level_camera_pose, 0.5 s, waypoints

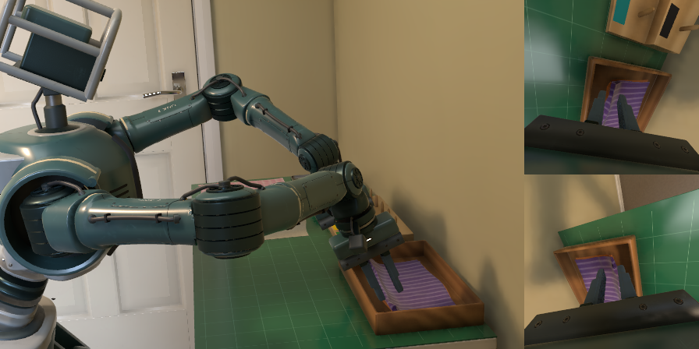R 183 521 1184, 37 93 4, -92 38 -9, 22. L 163 523 1397, 37 93 4, 92 -37 9, 22. Base. Camera 582, -1 25 97, 100 6 0
R546630546537593504408538491022 L541631599537593504592463509022 B500500500

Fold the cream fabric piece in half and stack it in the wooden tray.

R537620548525597503404526491022 L532620601525597502596475510022
